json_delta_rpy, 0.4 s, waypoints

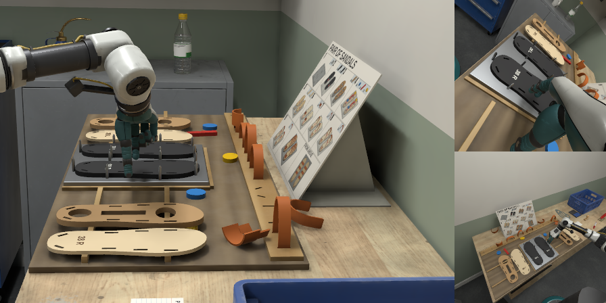R 407 -486 79, 3 -1 -100, 51 86 0, 95, tips 15 -8 124, 24 102 126, 7 102 125, -10 40 66, -21 39 60. Base. Camera -239 -1745 525, 55 79 -29, 83 -56 3

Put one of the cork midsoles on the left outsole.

{"arm": {"position": {"x": -81.8, "y": -133.2, "z": 4.6}, "rotation": {"roll": 0.4, "pitch": 1.3, "yaw": 0.7}, "grip": 1.00, "thumb": {"thumb_x": 0.2, "thumb_y": 0.0, "thumb_z": 0.0}, "index": {"index_x": -0.1, "index_y": 0.0, "index_z": 0.0}, "middle": {"middle_x": 0.0, "middle_y": 0.5, "middle_z": -0.7}, "ring": {"ring_x": -0.1, "ring_y": -0.1, "ring_z": -0.1}, "little": {"little_x": 0.3, "little_y": 0.1, "little_z": 0.0}}, "base": {"forward": -0.1, "left": -0.1, "turn_left": 0.0}}
